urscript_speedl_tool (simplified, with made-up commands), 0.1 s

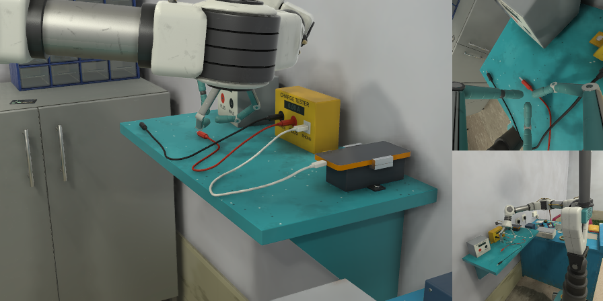R -44 347 1213, -32 85 42, 51 53 -68, 19, tips 0 -16 167, 14 8 167, -14 8 167. Camera 375, 0 31 95, 100 1 0

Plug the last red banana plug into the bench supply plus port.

speedl(in_tool([0.013, -0.030, 0.102, 0.02, -0.06, -0.07]), a=5)
rq_move(228)
set_thumb([0.000, 0.000, 0.000])
set_index([0.000, 0.000, 0.000])
set_middle([0.000, 0.000, 0.000])
